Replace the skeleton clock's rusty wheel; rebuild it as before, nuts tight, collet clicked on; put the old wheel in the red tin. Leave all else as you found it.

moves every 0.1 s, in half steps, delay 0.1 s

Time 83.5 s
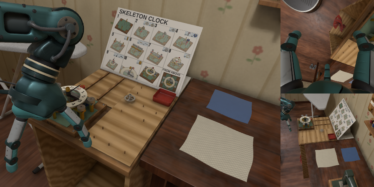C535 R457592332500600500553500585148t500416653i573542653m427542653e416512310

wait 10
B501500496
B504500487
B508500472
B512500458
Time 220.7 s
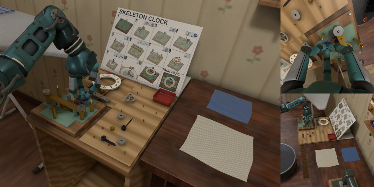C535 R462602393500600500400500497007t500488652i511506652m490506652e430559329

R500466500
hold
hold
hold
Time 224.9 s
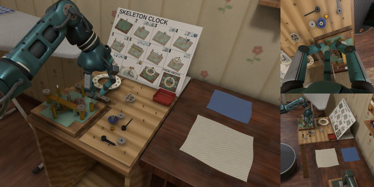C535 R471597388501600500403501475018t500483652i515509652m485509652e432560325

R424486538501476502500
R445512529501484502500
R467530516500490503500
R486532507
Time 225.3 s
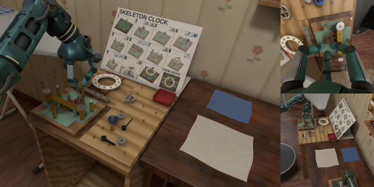C535 R457597395501600500408501461018t500483652i515509652m485509652e429559327

R497524502
hold
hold
hold
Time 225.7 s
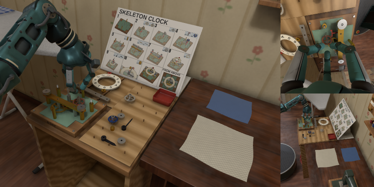C535 R456600396500600500409500459018t500483652i515509652m485509652e428559326

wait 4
R500512500
R500526500
R500540500
R501546502
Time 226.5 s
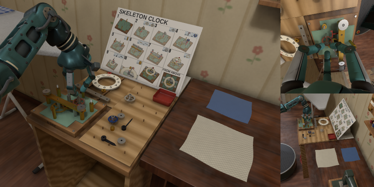C535 R456605396500600500409500459018t500483652i515509652m485509652e428560325

R501540502
R500528500
R500514500
hold
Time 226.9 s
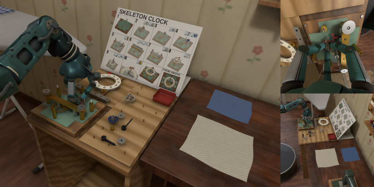C535 R456611396500600500409500460018t500483652i515509652m485509652e428560324

hold
Rt500502500i499499500m502499500
Rt500504500i497498500m504498500
hold
Rt500504500i496498500m504498500
Rt500504500i496498500m504498500
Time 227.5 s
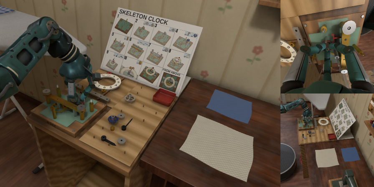C535 R456611396500600500409500459010t500487652i512507652m488507652e428560324

Rt500504500i496498500m504498500
Rt500501499i497499498m503498498
Rt500504497i493496496m507496496
R500498500
R500486500
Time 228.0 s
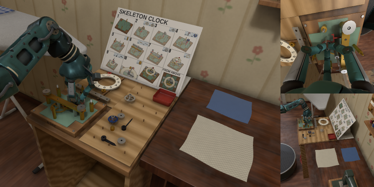C535 R456611396500600500409500459008t500488652i511506652m490506652e428560324

R500470500
R500450500
R500440500
R500444500
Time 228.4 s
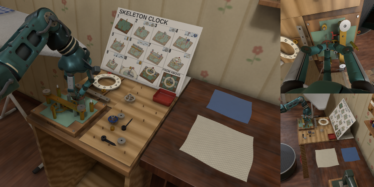C535 R456602396500600500409500459008t500488652i511506652m490506652e428560325

R500458500
R500478500
R500492500
hold
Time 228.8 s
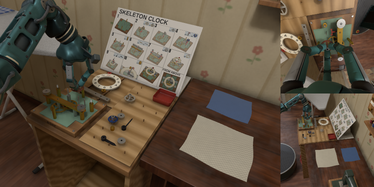C535 R456597396500600500409500459008t500488652i511506652m490506652e428559327

hold
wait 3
R503484500
R511470502
R540470511
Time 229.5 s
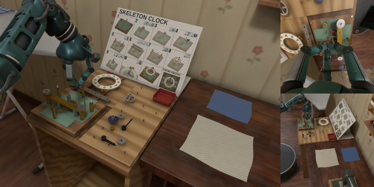C535 R457594396500600500409500459008t500488652i511506652m490506652e429559328

R570482520
R594486527500498500500
R605488529
R611488530502496499500
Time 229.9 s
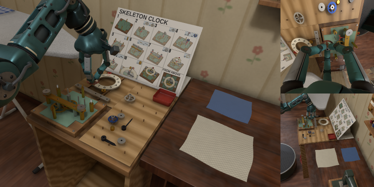C535 R471591400499600500409499459008t500488652i511506652m490506652e433557334

R611488530
R611486530
R611488530500498500500
R611488530499496498500
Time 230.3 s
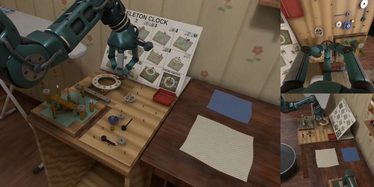C535 R497588407499600500410499457008t500488652i511506652m490506652e449548346

R611488530501496497500
R612486532
R609488531502498499500
R601488530502498499500
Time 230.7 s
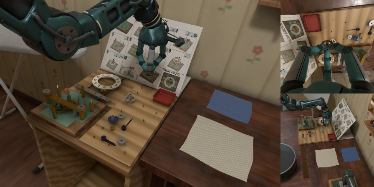C535 R517586413499600499411499455008t500488652i511506652m490506652e460540353

R586492525
R556504517
R527516508502498499500
R507516503
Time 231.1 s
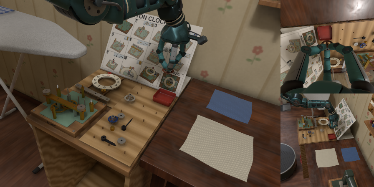C535 R533586417499600499411499454008t500488652i511506652m490506652e473523360

hold
hold
hold
R498506501
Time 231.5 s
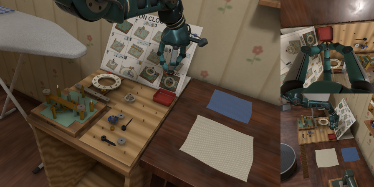C535 R533587417500600500411500454008t500488652i511506652m490506652e474521360

R498518501e498518501
R500534500t500503499i494495496e499538498
R500548500e499550498
R501554502e500546500
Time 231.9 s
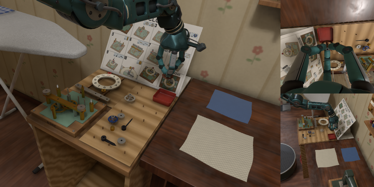C535 R533592417500600500411500454008t500488652i511506652m490506652e473525361

R500556500e501544502
R500550500e500544500
R500544500i495495496m506496496e499546498
R500534500i495495496e499550498
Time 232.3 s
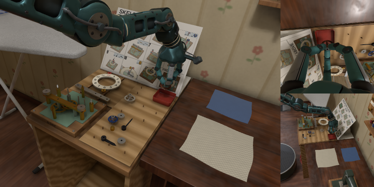C535 R533603417500600500411500454008t500488652i510506652m490506652e474534361

R500518500i495495496e499536498
Ri495495497m505496497e499514498
Ri495495497
Ri495495497
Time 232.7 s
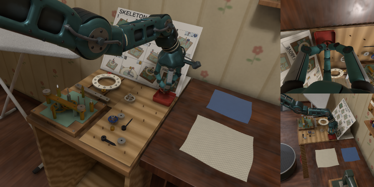C535 R533607417500600500411500454008t500488652i511506651m490506652e473541361

Ri495495497
R500502500t500504498i495495497
Ri495495497
Ri495495497
Ri495495497
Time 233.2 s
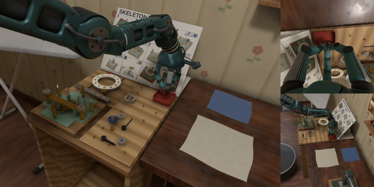C535 R533607417500600500411500454007t500488652i511506652m490506652e474541361

Ri495495497
Ri495495497
Ri495495497
Ri495495497
Ri495495497
Ri495495497
R500506500i495495497
R500516500i495495497e499518498
R500524500i495495497e499530498
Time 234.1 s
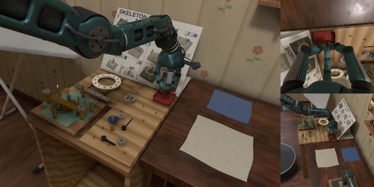C535 R533608417500600500411500454007t500488652i511506652m490506652e474542361

R500522500i495495497m505497497e498526497
Ri495495497
Ri495495497
R499498498i495495497
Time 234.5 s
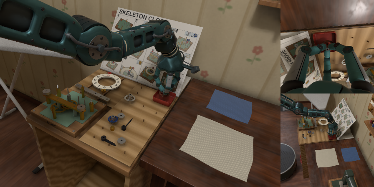C535 R533611417500600500411500454008t500488652i511506652m490506652e474545361

Ri495495497
Ri495495497
R501504502i495495497
R502512506i495495497
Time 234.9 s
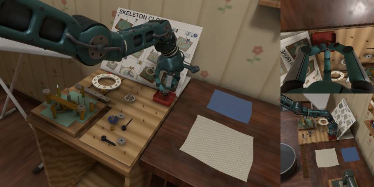C535 R533611417500600500411500454008t500488652i511506652m490506652e474545361

R500516507i495495497
R499518506i495494497
R500516503i495494497
Ri495494497
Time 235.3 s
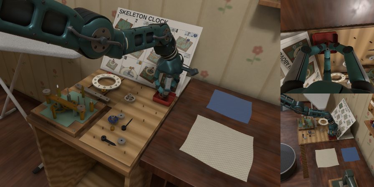C535 R533615418499600500411499454008t500488652i511506652m490506652e475541363

Ri495494497
Ri495494497
Rt500504498i495494497
Rt500502499i497497499m503498499
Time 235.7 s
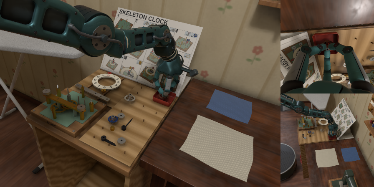C535 R533615418500600500411500454008t500488652i511506652m490506652e475541363

Rt500501500i500499500m501500500
Rt500499500i501500500m499500500
Rt500498500i501501500m499501500
Rt500497499i502501499m498501499
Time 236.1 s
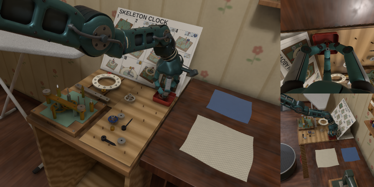C535 R533615418500600500411500454010t500487652i512507652m489507652e475541363

Rt500498500
hold
Rt500498500i501501500m498501500
R500494500i501501501m498501501
R500482500t500498500
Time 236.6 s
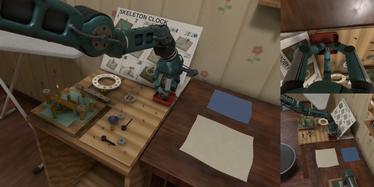C535 R533615418500600500411500454015t500484652i514508652m487508651e475541363

R493470497
R478460496500502500500
R452464490
R424474485500504500500
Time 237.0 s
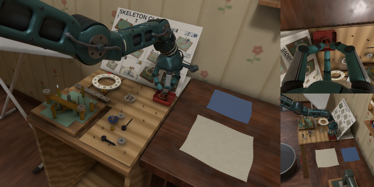C535 R532609418500600500411500454017t500483652i515508652m486508652e472546361

R404488481500506500500
R399492480498506501500
R404494481498506501500
R415496483
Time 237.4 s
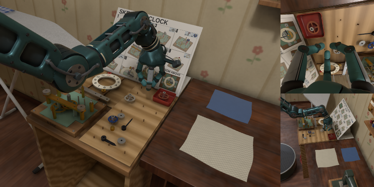C535 R512605414500600501409501458017t500483652i515508652m486508652e457564353

R438504487498504501500
R464514494
R486520498
hold
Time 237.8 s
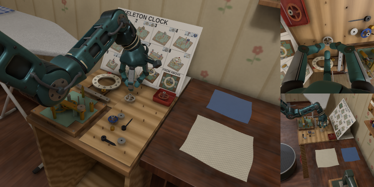C535 R500606412500600501408501460017t500483652i515508652m486508652e451568351

hold
hold
hold
hold
hold
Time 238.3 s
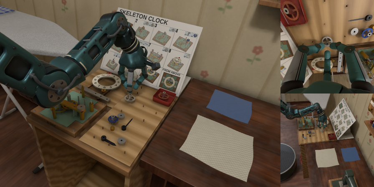C535 R500607412500600500408500460017t500483652i515508652m486508652e451568351

hold
R498510501
R497520502
R498530501
R500534503
R500530500
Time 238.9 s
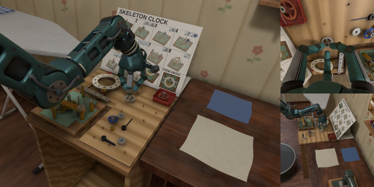C535 R500612412500600500408500460017t500483652i515508652m486508652e451569350

R500522500
R500512500
R500504500
hold
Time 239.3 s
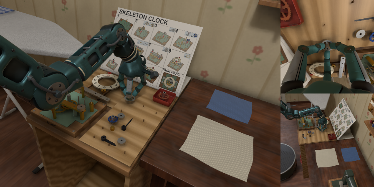C535 R500616412500600500408500460017t500483652i515508652m486508652e450569349

hold
Rt500504500i496498500m504498500
hold
Ri496497500m504498500
Rt500504501i495497500m504497500
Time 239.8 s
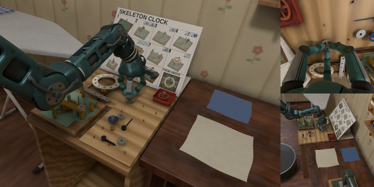C535 R500616412500600500408500460011t500486652i512507653m488507652e450569349

Ri499500500m504497500
Rt500501499i497498498m502499498
Rt500503497i493496495m506496496
hold
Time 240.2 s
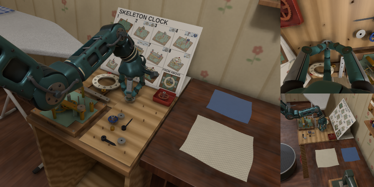C535 R500616412500600500408500460009t500487653i511507653m489506653e450569349

Rt500503498i495497497m504498497
Rm504498498
hold
hold
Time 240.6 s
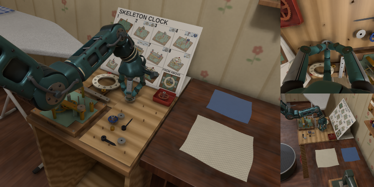C535 R500616412500600500408500460008t500487652i510506652m490506652e450569349

R500496500
R500484500e500484500
R500468500e500466500
R500452500e500454500
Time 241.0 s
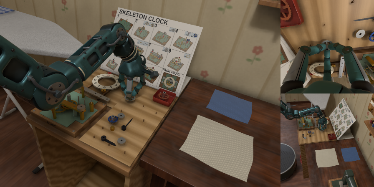C535 R500614412500600500408500460008t500487652i510506652m489506652e450566349

R500444500m505497498e501454502
R500448500e501456502
R500454500e500458500
R500460500m505497497e500458500
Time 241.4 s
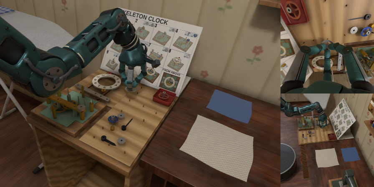C535 R500603412500600500408500460008t500487652i510506652m490506652e450557350

R500458500e500458500
R500458500e500458500
R500462500m504498498e499458498
R500474500e498462497
